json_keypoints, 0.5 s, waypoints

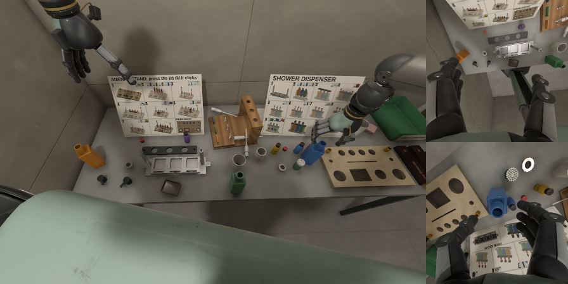R 574 -356 181, -1 0 -100, 16 99 0, 71, tips 0 -45 145, 23 44 146, 0 44 146, -23 44 146. L 456 384 449, 0 0 -100, 0 -100 0, 126, tips 0 76 145, 23 -74 147, 0 -74 147, -23 -74 147. Base. Head 12 57. Camera 123 14 739, 53 11 -84, 20 -98 0
{"right": {"points": [575.1, -355.8, 300.9, 567.1, -400.8, 181.0, 581.7, -310.8, 180.9], "thumb": [0.0, -45.1, 144.9], "index": [23.0, 43.8, 146.4], "middle": [0.0, 43.8, 146.4], "ring": [-23.0, 43.8, 146.4]}, "left": {"points": [455.7, 384.2, 569.3, 455.6, 311.1, 449.3, 455.6, 457.2, 449.2], "thumb": [0.0, 75.7, 144.9], "index": [23.0, -74.1, 146.5], "middle": [0.0, -74.1, 146.5], "ring": [-23.0, -74.1, 146.5]}, "base": [0.0, 0.0, 0.000], "head": [0.202, 1.000]}

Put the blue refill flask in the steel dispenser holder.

{"right": {"points": [572.5, -356.1, 230.4, 564.5, -401.5, 110.4, 579.1, -310.9, 110.3], "thumb": [0.0, -45.5, 144.9], "index": [23.0, 44.2, 146.4], "middle": [0.0, 44.2, 146.4], "ring": [-23.0, 44.2, 146.4]}, "left": {"points": [456.1, 384.3, 569.1, 456.0, 311.2, 449.1, 456.0, 457.3, 449.0]}}
